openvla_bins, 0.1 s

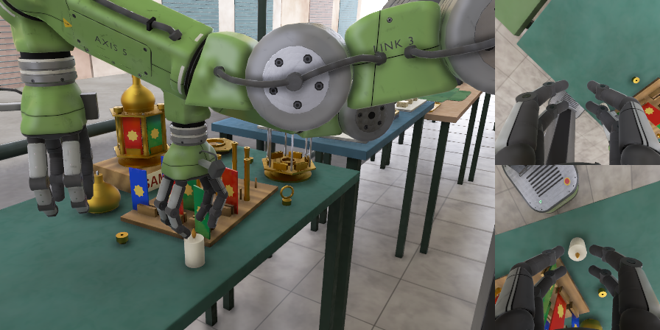R -96 100 721, -1 94 34, -76 21 -61, 37, tips 18 -27 146, 18 26 147, -18 26 147, -18 -26 146. L -232 42 533, 0 94 35, -22 -34 91, 28, tips 18 22 147, 18 -22 146, -18 -22 146, -18 22 146. Base. Camera 422, 0 -94 -34

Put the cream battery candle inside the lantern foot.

128 134 130 128 128 128 50 128 133 126 128 121 126 128 121 126 128 135 126 128 128 128 128 128 128 56 128 128 128 128 128 128 128 128 128 128 128 128 128 128 128
